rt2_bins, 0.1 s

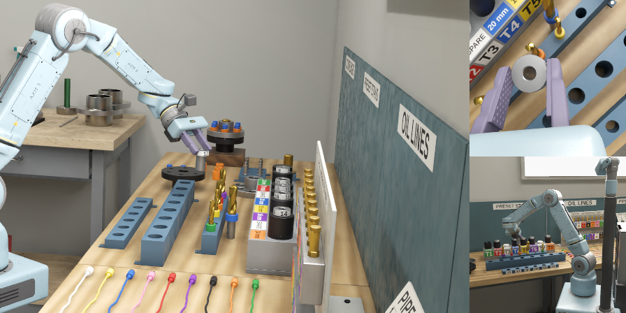R 522 -246 195, -8 -76 -64, -100 10 0, 35. Base. Camera -975 -1392 563, 81 56 -20, 57 -82 6

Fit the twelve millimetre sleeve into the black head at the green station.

0 146 123 130 128 128 143 253 128 128 128
